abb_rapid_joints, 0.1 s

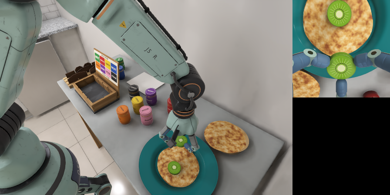R joints 22 28 107 5 37 -118, 430 -175 84, 0 0 -100, -4 100 0, 40, tips 0 -27 133, 25 15 133, -24 14 133. Torso joints 278. Base. Camera 217 -407 565, 31 69 -66, 87 -49 -10
MoveAbsJ [21.5,28.2,107.3,5.0,37.3,-117.5], vmax, fine, tool0;
g_MoveTo 40.1;
Set_thumb [0.0,-27.0,132.7];
Set_index [25.0,14.8,132.7];
Set_middle [-24.2,14.4,132.6];
Set_torso [278.3];
Set_base [0.0,0.0,0.0];

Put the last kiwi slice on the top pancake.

MoveAbsJ [23.7,32.1,107.8,5.3,32.8,-118.7], vmax, fine, tool0;
g_MoveTo 38.3;
Set_thumb [0.0,-25.7,132.7];
Set_index [24.0,13.8,132.3];
Set_middle [-23.7,14.0,132.4];
Set_base [-0.2,-0.1,0.0];
